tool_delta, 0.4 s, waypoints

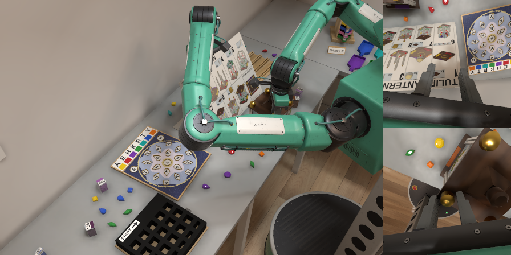R 301 995 1000, 1 100 0, -1 0 100, 31. L 35 832 1052, 2 100 2, -79 2 -61, 40. Base. Camera 1176, -1 73 68, 100 1 0

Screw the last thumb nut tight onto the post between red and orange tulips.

R501499501501500394500 L500500500 B500500500
